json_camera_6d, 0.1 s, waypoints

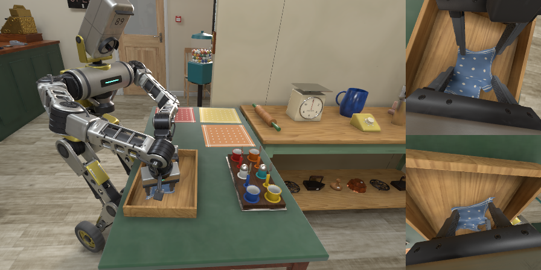R -145 184 744, -16 65 74, -94 11 -31, 67. L -147 160 804, 0 100 2, -100 0 -10, 86. Base. Camera 543, 4 -89 -46
{"right": {"position": [-0.145, 0.184, 0.744], "rotation": [0.283, 0.754, -0.593, -0.945, 0.113, -0.307], "gripper": 0.067}, "left": {"position": [-0.147, 0.160, 0.804], "rotation": [0.095, 0.021, -0.995, -0.995, -0.002, -0.095], "gripper": 0.086}, "base": [0.000, 0.000, 0.000]}

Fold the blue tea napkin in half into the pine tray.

{"right": {"position": [-0.145, 0.189, 0.751], "rotation": [0.293, 0.747, -0.596, -0.942, 0.118, -0.314], "gripper": 0.067}, "left": {"position": [-0.146, 0.173, 0.813], "rotation": [0.100, 0.044, -0.994, -0.995, -0.005, -0.100], "gripper": 0.086}, "base": [0.001, 0.000, 0.000]}
